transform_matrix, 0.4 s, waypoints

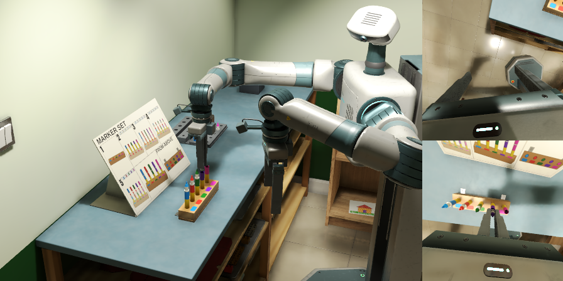R 622 -8 938, 0 0 -100, -40 -92 0, 11. L 445 453 1082, 0 0 -100, 0 -100 0, 128. Base. Camera 655 1699 1836, -3 -90 -43, -100 4 0
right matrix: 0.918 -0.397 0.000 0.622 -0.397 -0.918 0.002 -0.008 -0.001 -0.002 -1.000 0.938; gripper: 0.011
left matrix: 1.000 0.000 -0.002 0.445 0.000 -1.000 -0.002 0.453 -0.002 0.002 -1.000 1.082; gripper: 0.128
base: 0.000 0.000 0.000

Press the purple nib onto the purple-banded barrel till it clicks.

right matrix: 0.918 -0.397 0.000 0.622 -0.397 -0.918 0.002 -0.009 -0.001 -0.002 -1.000 0.929; gripper: 0.000
left matrix: 1.000 0.000 -0.001 0.445 0.000 -1.000 -0.001 0.453 -0.001 0.001 -1.000 1.082
